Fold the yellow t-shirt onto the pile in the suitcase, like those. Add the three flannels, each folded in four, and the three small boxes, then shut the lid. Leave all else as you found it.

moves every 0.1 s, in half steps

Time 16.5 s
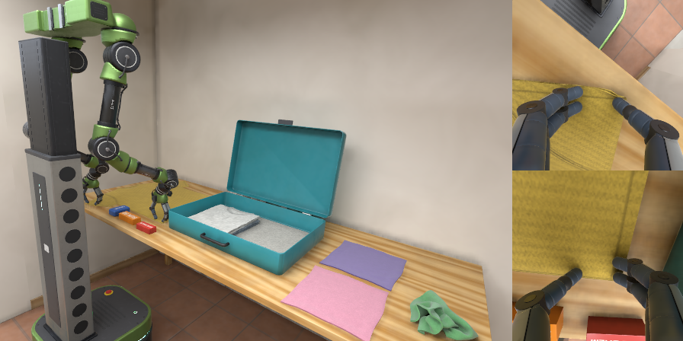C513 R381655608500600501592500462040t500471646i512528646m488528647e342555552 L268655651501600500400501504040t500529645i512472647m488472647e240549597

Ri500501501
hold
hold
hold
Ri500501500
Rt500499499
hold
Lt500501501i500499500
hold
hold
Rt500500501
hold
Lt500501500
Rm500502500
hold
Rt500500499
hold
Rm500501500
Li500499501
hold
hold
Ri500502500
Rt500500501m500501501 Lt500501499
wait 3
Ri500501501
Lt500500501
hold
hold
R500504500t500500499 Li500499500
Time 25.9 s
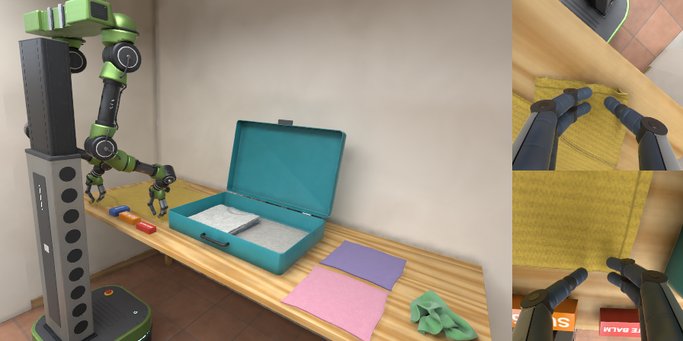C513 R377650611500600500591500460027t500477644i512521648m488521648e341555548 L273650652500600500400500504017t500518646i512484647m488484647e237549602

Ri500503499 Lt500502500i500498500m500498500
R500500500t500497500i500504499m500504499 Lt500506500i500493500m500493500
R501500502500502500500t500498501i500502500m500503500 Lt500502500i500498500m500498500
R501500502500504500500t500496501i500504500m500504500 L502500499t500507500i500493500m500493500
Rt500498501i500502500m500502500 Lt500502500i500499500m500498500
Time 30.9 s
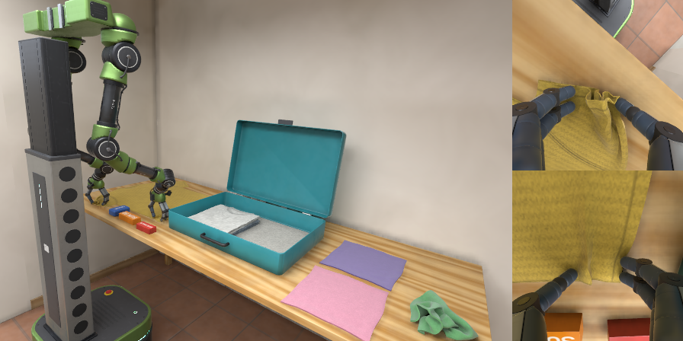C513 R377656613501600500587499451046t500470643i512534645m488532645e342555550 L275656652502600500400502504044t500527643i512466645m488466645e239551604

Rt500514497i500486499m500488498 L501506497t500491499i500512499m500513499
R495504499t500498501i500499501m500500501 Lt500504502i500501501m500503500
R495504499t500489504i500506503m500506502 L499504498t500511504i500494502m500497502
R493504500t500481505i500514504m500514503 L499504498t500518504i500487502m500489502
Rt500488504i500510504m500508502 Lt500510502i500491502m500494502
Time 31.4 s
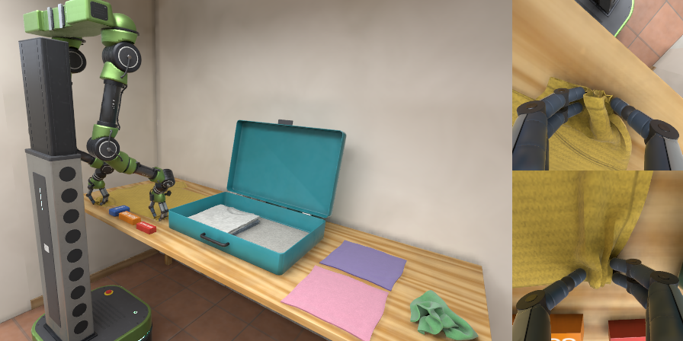C513 R377656613502600500587499451036t500474643i512526644m488529646e343555549 L276656652502600500400502504038t500528644i512473645m488472645e239551605

R496506500t500487503i500512503m500506501 L503506498t500510502i500490502m500492502
R496510500t500491502i500508502m500499500 Lt500505501i500494502m500496502
R496510500t500492501i500508502m500499500 L504508500
R496510500t500498500i500503501 Lt500501500i500498501m500499501
R496510500t500506499i500497500m500496499 L504508500t500493499i500504500m500504500
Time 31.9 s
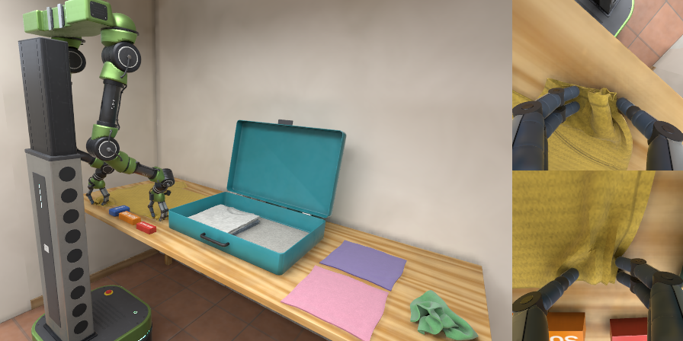C513 R376655613501600500587499451049t500466645i512532646m488532647e343555549 L276655652502600500400502504049t500534645i512468646m488469646e239551605

R496510500t500514497i500491499m500491498 Lt500485497i500510498m500509498
R496510500t500524493i500482496m500483496 L504508500t500476493i500517496m500517496
Rt500527490i500477494m500479494 Lt500475491i500520495m500520495
R495506499t500516495i500484497m500486497 Lt500487496i500512498m500513497
Rt500504501i500493501m500495500 Lt500498502i500505501m500506500
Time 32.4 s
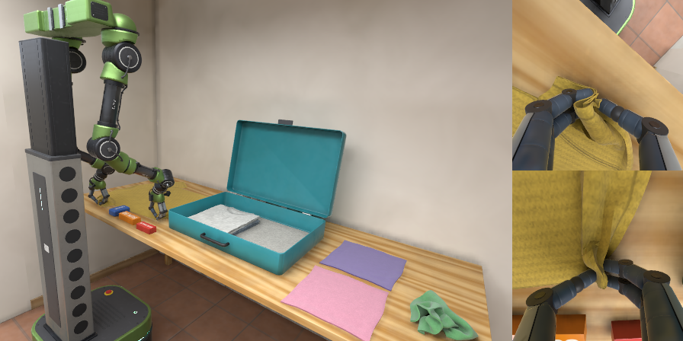C513 R376656614501600499587498451003t500492638i512512641m488512642e343555549 L277656652502600500400502504005t500508638i512486642m488485643e239551606

Rt500498504i500500503m500501503 Lt500504504i500500502m500502501
R497502499t500497503m500502502 L499502498500500500500t500505504i500499502m500500502
Rt500497503i500502503m500502502 Lt500504503
Rt500497502m500502501 Lt500504502i500498502m500499502
Rt500496502i500503502m500502501 Li500497502
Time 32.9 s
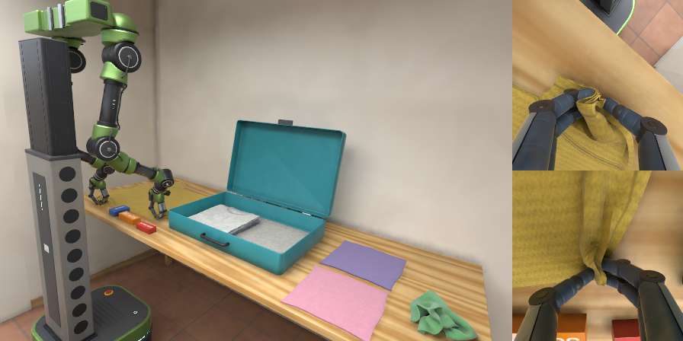C513 R375656614502600500587499451009t500488643i512512644m488514645e343555549 L277656652502600500400502504011t500514644i512487644m488486645e239551606

Rt500497502i500503502
Rm500502501 Lt500502501
Rt500497502 Lt500502501m500498501
Ri500503502 Li500496502
Lt500502501
Rt500495502i500504502m500502501 Lt500503501m500497501
Rt500492502i500508502m500505501 Lt500506502i500493502m500494502
Rt500488502i500511502m500507501 Lt500509502i500491502m500491502
Ri500511502m500507500 Lt500510502i500490502
Rt500489501i500511502m500507500 Lt500510501i500490502m500492501
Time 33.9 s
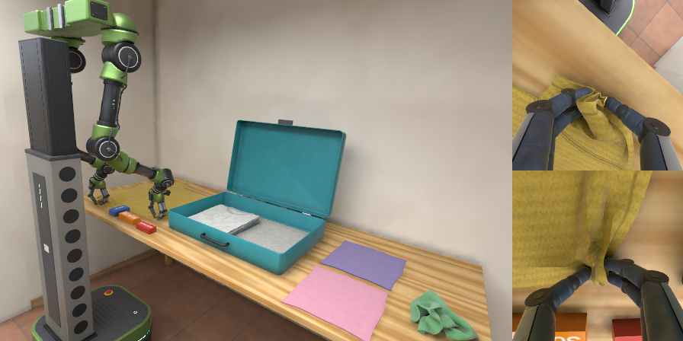C513 R375656614501600500587499451021t500481644i512518645m488521646e343555549 L277655652502600500400502504021t500519645i512482645m488481646e239551606

Rt500490501i500510502 Lt500509501i500491502m500492502
Rt500490501i500510502m500501500 Lt500508501i500492502
Rt500495502i500506502 Lt500503501i500496502m500497502
Rt500501502i500500502m500496501 L500506500t500497499i500501500m500501500
Rt500502501i500498501m500496500 Lt500487496i500509498m500509498
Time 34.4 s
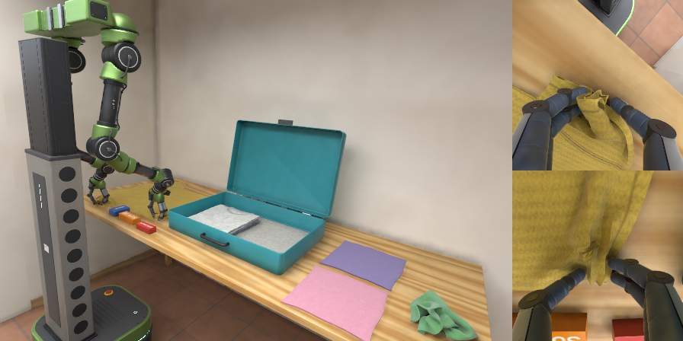C513 R375655614501600500587499451030t500475645i512522645m488524647e343555549 L277655652502600500400502504030t500525645i512478646m488478646e239551606

Ri500501501m500499500 Lt500477491i500516495m500516495
Rt500512496i500492498m500491497 Lt500477490i500518494m500518494
Rt500522491i500484495m500484494 Lt500489496i500510497m500511497
Rt500522491i500483495m500483494 Lt500500502i500503500m500503500
R499504498t500513495 Lt500503504i500500502m500500502
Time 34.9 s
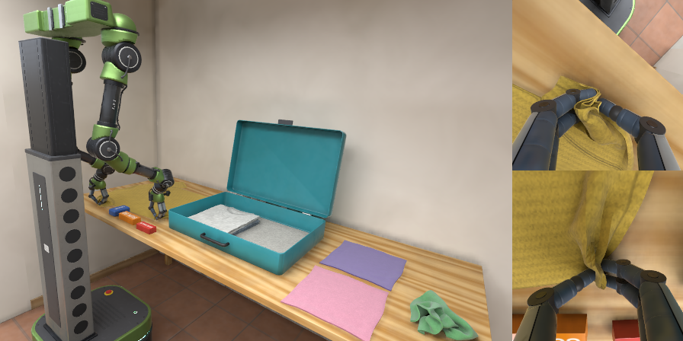C513 R375656614501600500587499451002t500491640i512510642m488510642e343555549 L277656652502600500400502504000t500507640i512490643m488490643e239551606

Rt500503500i500496500m500497500 Lt500505504i500499502m500498502
Rt500504500m500496500 Lt500502502m500500501
Ri500496500 L497502499t500502501m500499501
R499502498t500511496i500492498m500492497 Lt500497499i500502500m500502500
R499502498t500520490i500484494m500484493 Lt500490496i500508498m500508498
R499502498t500519490 L500502500t500483492i500513495m500513495
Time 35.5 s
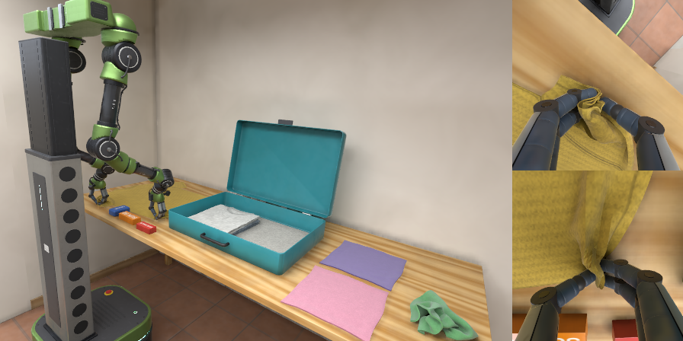C513 R375656614501600500587499451000t500492641i512509643m488509644e343555549 L277656652502600500400502504001t500509642i512491644m488490645e239551606

Ri500485494 Lt500486493
Rt500520488i500483493m500483492 Lt500483490i500515493m500516493
Rt500521488m500482492 Lt500480488i500519491m500519491
R499502498i500483492 L497500499t500480488m500519491
Ri500483492m500482491 Lt500480488m500519491
Rt500522488
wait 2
R500496500t500522487i500482492 L502490503500502500500
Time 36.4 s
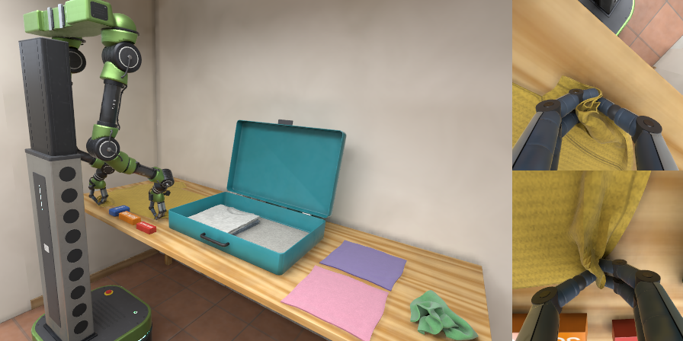C513 R375656614501600500587499451000t500492642i512508644m488508644e343555549 L277656652502600500400502504000t500506641i512492644m488492644e239551606

R502490503 L504480507500506500500
R504482507 L507466512500510500500
R505476509i500482491m500481491 L510458517500514500500
R507474512 L512452521500516500500i500519491
R508472514 L511450523501516502500
